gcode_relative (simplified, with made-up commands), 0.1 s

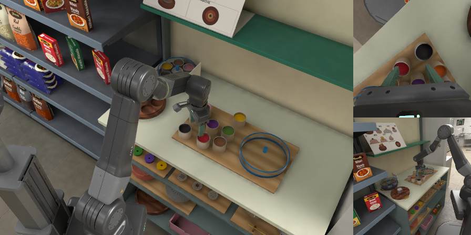R 326 456 94, 0 0 -100, -50 86 0, 70. Base. Camera 361 -458 1200, -8 65 -75, 99 12 0

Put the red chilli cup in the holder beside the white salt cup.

G91 G1 X8.7 Y-6.2 Z-0.8
